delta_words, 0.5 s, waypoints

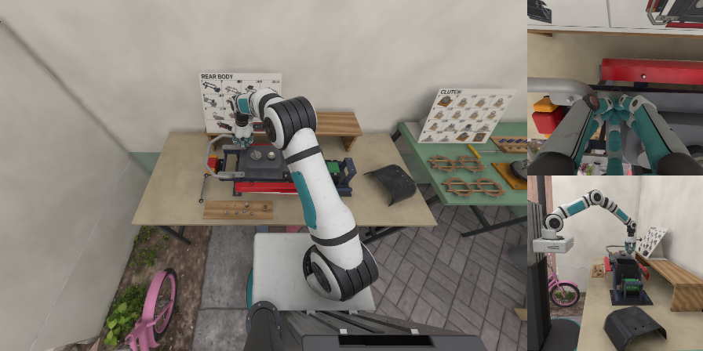R -108 704 658, -5 100 4, 61 6 -79, 5, tips 0 -11 146, 8 -2 145, 5 10 146, -6 8 146, -10 -3 145. Base. Head 0 57. Camera 906, 0 84 54, 100 0 0

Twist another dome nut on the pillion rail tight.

R down 3 ccw 2 open 4t500497500i504500500m502502500r501502501l495499501 B500500500
